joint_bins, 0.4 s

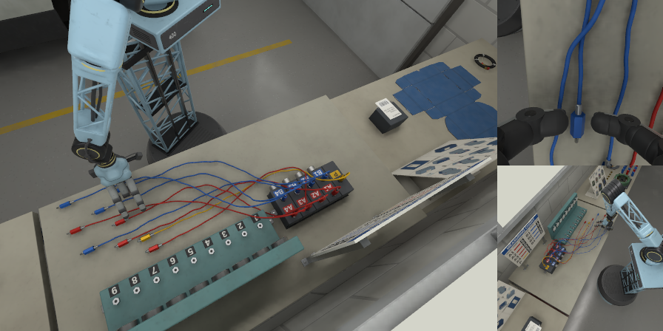R joints 41 60 -32 118 -94 -26 66, 264 -527 26, 2 -8 -100, 88 -47 6, 22, tips 0 -24 158, 30 125 157, 0 22 160, -30 125 157. Torso joints 724. Base. Camera 796 -588 907, -19 40 -89, 84 54 6

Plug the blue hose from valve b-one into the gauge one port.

130 133 131 125 137 130 121 38 128 128 128 128 128 128 128 128 128 128 128 128 128 128 128 128
